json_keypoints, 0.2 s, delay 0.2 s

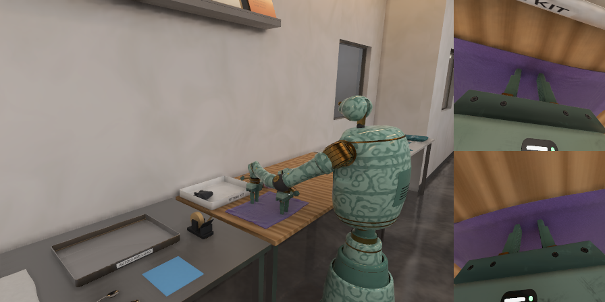R 374 184 16, 0 0 -100, -6 100 0, 34. L 590 191 16, 0 0 -100, 5 -100 0, 33. Base. Camera -495 1449 706, 71 -67 -22, -69 -73 -1
{"right": {"points": [374.1, 183.6, 135.6, 375.9, 157.4, 15.5, 372.8, 210.8, 15.7]}, "left": {"points": [590.2, 190.8, 135.6, 591.7, 164.2, 15.7, 589.2, 217.1, 15.6]}, "base": [0.0, 0.0, 0.000]}

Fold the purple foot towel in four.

{"right": {"points": [374.7, 183.6, 133.2, 376.1, 160.7, 13.1, 373.4, 207.4, 13.2]}, "left": {"points": [589.8, 191.1, 132.1, 591.0, 167.4, 12.1, 588.8, 214.6, 12.1]}, "base": [0.0, -0.1, 0.000]}
